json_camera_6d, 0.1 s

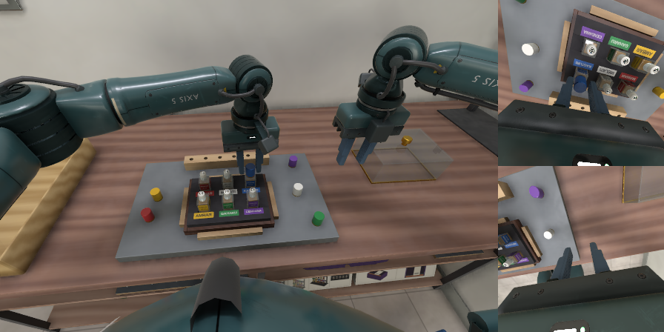R 219 -18 465, 0 70 71, 100 -7 7, 34. L 2 3 507, 1 70 71, -99 11 -10, 29. Base. Camera 476, 0 -70 -71
{"right": {"position": [0.219, -0.018, 0.465], "rotation": [-0.098, -0.708, 0.699, 0.995, -0.067, 0.072], "gripper": 0.034}, "left": {"position": [0.002, 0.003, 0.507], "rotation": [0.144, 0.706, -0.693, -0.990, 0.106, -0.097], "gripper": 0.029}, "base": [0.000, 0.000, 0.000]}

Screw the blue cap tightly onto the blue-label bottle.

{"right": {"position": [0.219, -0.018, 0.465], "rotation": [-0.098, -0.707, 0.701, 0.995, -0.068, 0.070], "gripper": 0.034}, "left": {"position": [0.002, 0.003, 0.507], "rotation": [0.608, 0.567, -0.556, -0.794, 0.436, -0.424], "gripper": 0.029}, "base": [0.000, 0.000, 0.000]}
